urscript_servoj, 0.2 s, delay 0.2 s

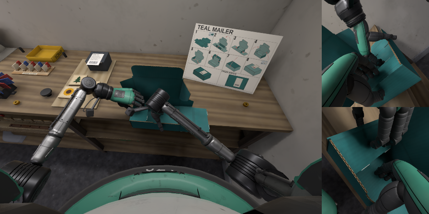R joints 19 10 -49 102 4 -95 35, 368 3 893, -26 -19 -95, 93 20 -30, 85, tips 13 -5 125, 20 94 127, 4 94 126, -13 94 122, -27 94 107. L joints 15 27 -18 91 82 -78 -86, 424 112 926, 15 -31 -94, 13 95 -29, 35, tips 15 -22 124, 21 -73 125, 4 -72 125, -13 -72 122, -27 -74 110. Torso joints 390. Base. Head -1 55. Camera 75 -1 1437, 57 -1 -82, -2 -100 0
servoj([0.3395, 0.1676, -0.8625, 1.7802, 0.0647, -1.6533, 0.6024]) # right
rq_move(30) # right
set_thumb([0.013, -0.005, 0.125]) # right
set_index([0.020, 0.094, 0.127]) # right
set_middle([0.004, 0.094, 0.126]) # right
set_ring([-0.013, 0.094, 0.122]) # right
set_little([-0.027, 0.094, 0.107]) # right
servoj([0.2628, 0.4799, -0.3082, 1.5932, 1.4392, -1.3691, -1.4991]) # left
rq_move(162) # left
set_thumb([0.015, -0.022, 0.124]) # left
set_index([0.021, -0.073, 0.125]) # left
set_middle([0.004, -0.072, 0.125]) # left
set_ring([-0.013, -0.072, 0.122]) # left
set_little([-0.027, -0.074, 0.110]) # left
set_torso([0.390])
set_base([0.000, 0.000, 0.0000])
set_head([-0.0198, 0.9549])

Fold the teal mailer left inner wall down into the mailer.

servoj([0.3471, 0.1600, -0.8595, 1.7420, 0.0739, -1.6515, 0.5952]) # right
rq_move(56) # right
set_thumb([0.015, 0.003, 0.126]) # right
set_index([0.021, 0.094, 0.127]) # right
set_middle([0.004, 0.095, 0.126]) # right
servoj([0.1423, 0.5033, -0.3136, 1.7564, 1.2539, -1.1519, -1.5563]) # left
rq_move(206) # left
set_thumb([0.015, -0.028, 0.124]) # left
set_index([0.021, -0.069, 0.124]) # left
set_middle([0.004, -0.071, 0.125]) # left
set_ring([-0.013, -0.067, 0.122]) # left
set_little([-0.027, -0.070, 0.110]) # left
set_base([0.000, 0.000, 0.0002])
